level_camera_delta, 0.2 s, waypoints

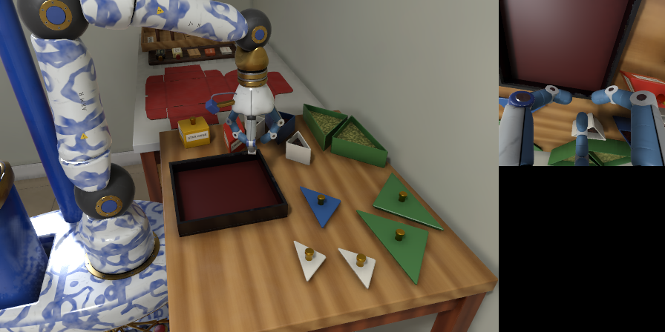R 0 444 734, 0 100 1, 9 -1 100, 32, tips 0 -24 132, 21 12 132, -21 12 132. Base. Camera 1384, -1 56 83, 100 2 0

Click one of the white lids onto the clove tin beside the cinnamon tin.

R522500437499506500501t500500500i500500500m500500500 B500500500
